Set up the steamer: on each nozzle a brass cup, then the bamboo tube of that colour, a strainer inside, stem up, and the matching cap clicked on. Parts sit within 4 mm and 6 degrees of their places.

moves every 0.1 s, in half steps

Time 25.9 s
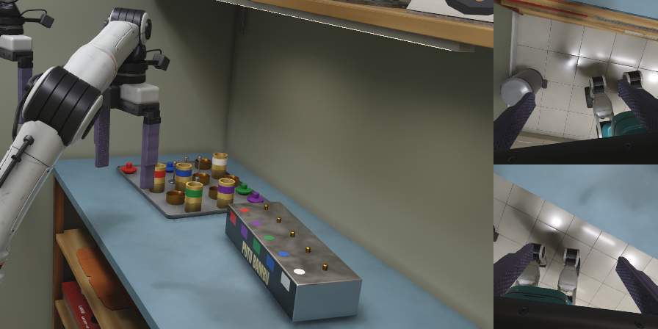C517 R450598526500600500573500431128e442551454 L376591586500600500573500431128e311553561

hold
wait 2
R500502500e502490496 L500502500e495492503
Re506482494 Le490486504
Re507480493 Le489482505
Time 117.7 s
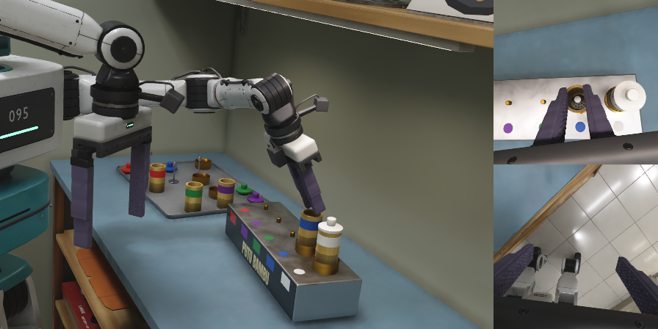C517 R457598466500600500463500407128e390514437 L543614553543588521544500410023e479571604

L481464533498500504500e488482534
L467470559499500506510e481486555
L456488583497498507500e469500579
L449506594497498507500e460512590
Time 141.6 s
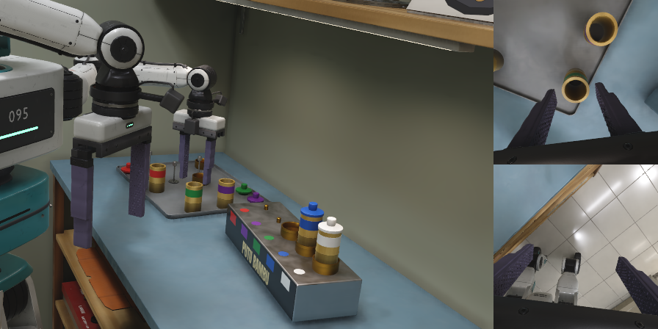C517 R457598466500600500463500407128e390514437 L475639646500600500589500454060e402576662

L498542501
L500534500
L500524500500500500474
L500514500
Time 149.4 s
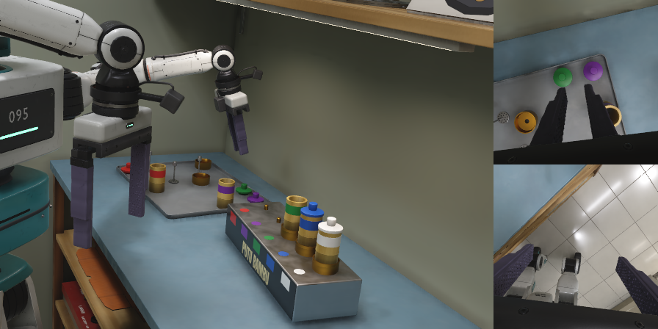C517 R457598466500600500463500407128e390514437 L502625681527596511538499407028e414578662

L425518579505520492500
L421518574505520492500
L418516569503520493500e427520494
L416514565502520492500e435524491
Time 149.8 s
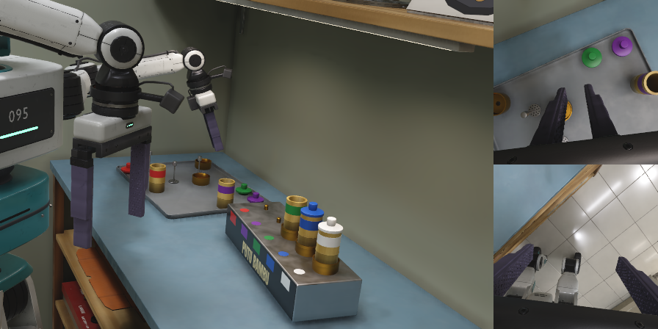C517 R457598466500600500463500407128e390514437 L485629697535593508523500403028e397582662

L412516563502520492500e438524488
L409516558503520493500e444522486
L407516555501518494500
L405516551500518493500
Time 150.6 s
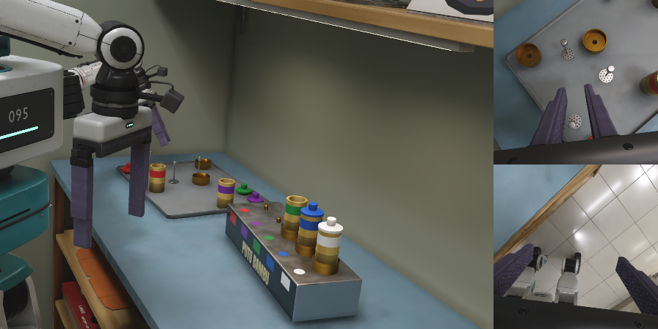C517 R457598466500600500463500407128e390514437 L444636719547588498496500400028e377589656

L431512525501512497500
L451508517501508497500
L477502508
L495500503
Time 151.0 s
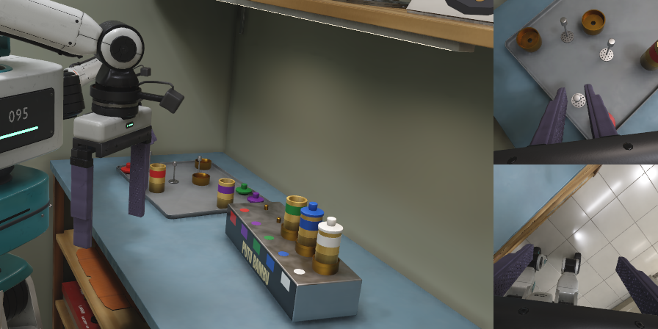C517 R457598466500600500463500407128e390514437 L436637723548587495491500400028e377589656

hold
hold
hold
hold
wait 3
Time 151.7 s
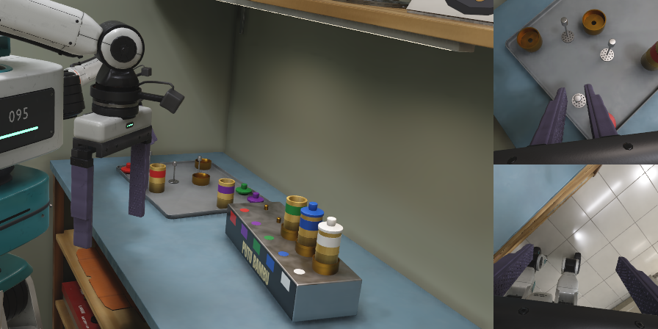C517 R457598466500600500463500407128e390514437 L436637723548588495491500400028e377589656

L500516500
L500532500
L500534500
L500526500500500500472
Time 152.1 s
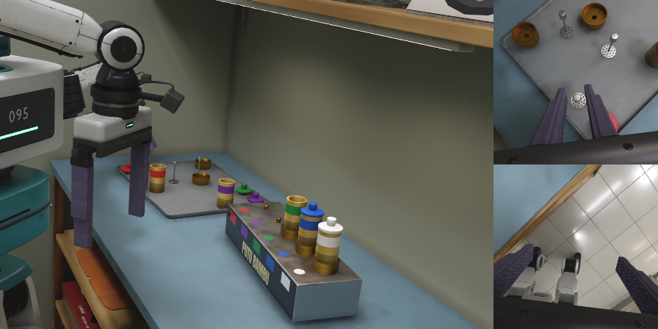C517 R457598466500600500463500407128e390514437 L436643723548588495491500400028e377591656

L500516500
hold
L498502501
hold
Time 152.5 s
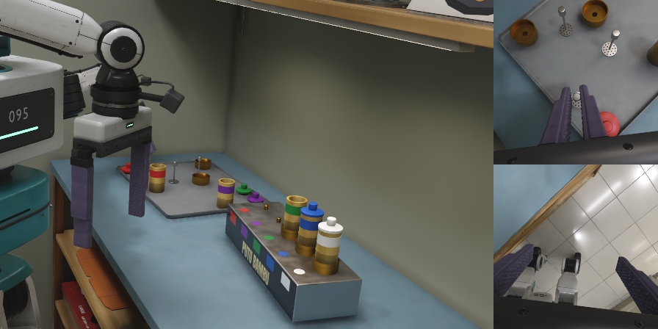C517 R457598466500600500463500407128e390514437 L436644723548588495491500400012e377592656

hold
hold
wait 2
L503482498
L508464495
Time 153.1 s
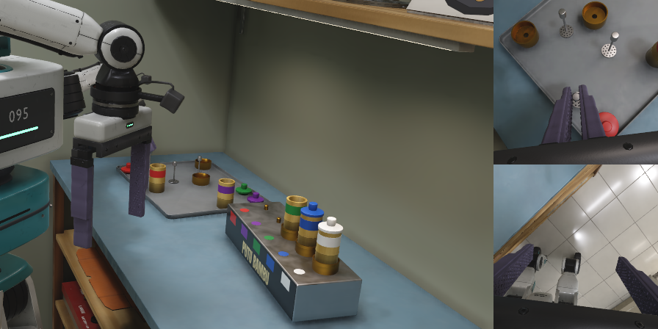C517 R457598466500600500463500407128e390514437 L436642723548588495491500400011e377592656

L526450486
L549442476500502500500
L566440465
L577442458500504500500
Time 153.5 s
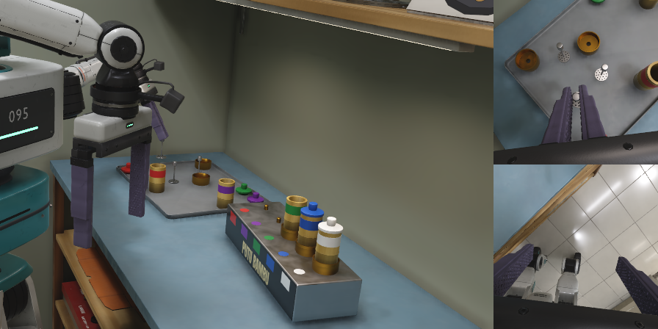C517 R457598466500600500463500407128e390514437 L447630716547588495490500401011e377588657

L583450452
L585462448499504498500
L588476444499504498500
L587486440500504500500
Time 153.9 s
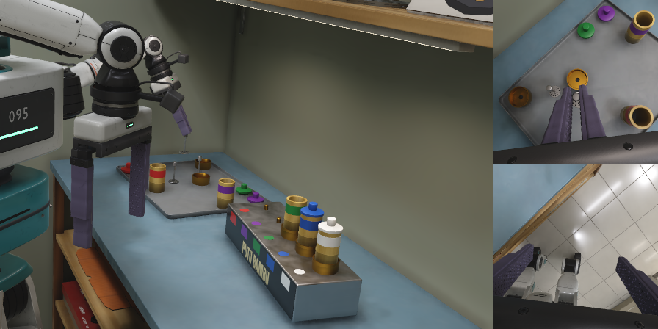C517 R457598466500600500463500407128e390514437 L466622704547588494487500401011e382586658

L587490435500504500500
L586490434499504498500
L582492431499504498500
L580492428
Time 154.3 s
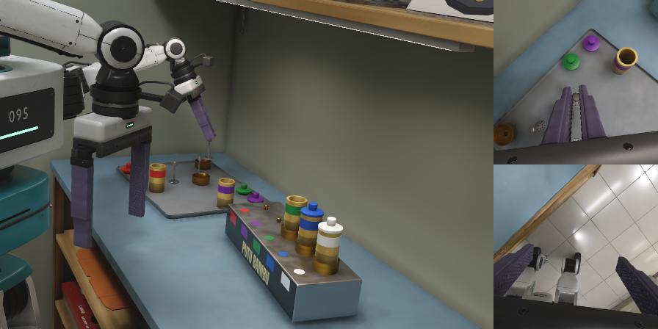C517 R457598466500600500463500407128e390514437 L484620689547588493484500401011e389585660

L576490426500504500500
L575490424500506500500
L573492421
L569492418499504498500
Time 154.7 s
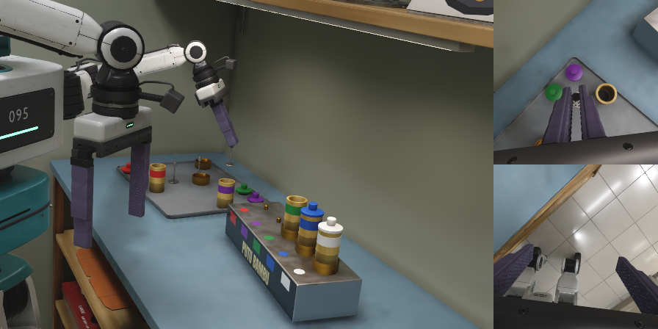C517 R457598466500600500463500407128e390514437 L500619672547588491482500402011e398582662

L564490414499504498500e547494503
L563490413499504498500e553494502
L561490409500504500500e552488500
L555490408500504500500e556488498
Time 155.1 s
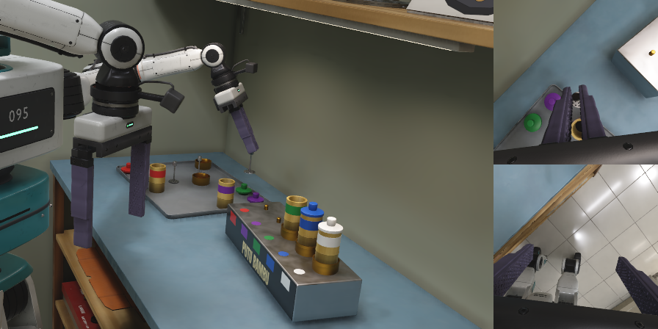C517 R457598466500600500463500407128e390514437 L513617652546588490479500402011e409580662

L551490406500504500500
L550490404499504498500
L546490402499504498500
L542492402500504500500
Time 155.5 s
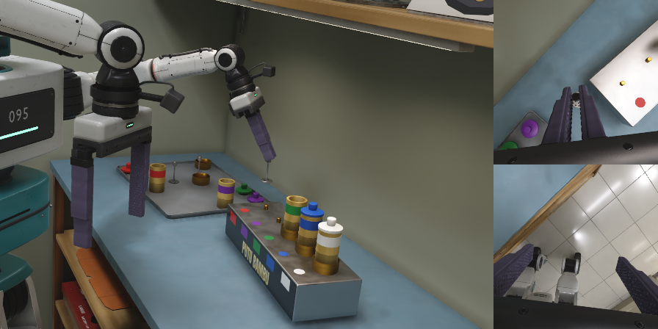C517 R457598466500600500463500407128e390514437 L524615631546588489476500403011e422577660

L538492400500504500500
L535490399499504498500
L530484398499504498500
L527476400500504500500
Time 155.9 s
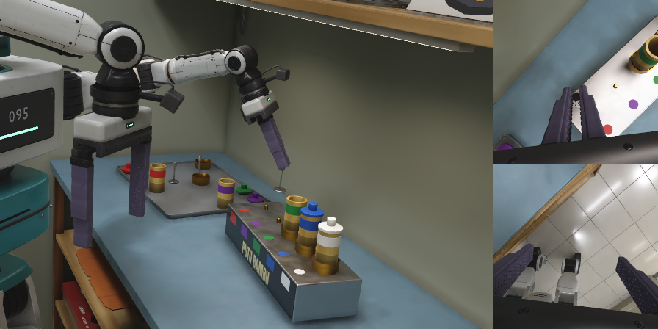C517 R457598466500600500463500407128e390514437 L530612609546588487474500404011e436575655

L524462404500504500500
L520448409499504498500e564476459
L517440411
L514442410500504500500
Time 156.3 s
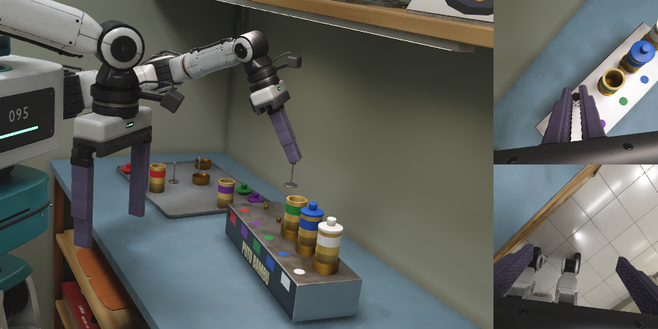C517 R457598466500600500463500407128e390514437 L534601589546588486471500404011e450570647

L512462411
L510482415
L508502434499502498500
L505516456
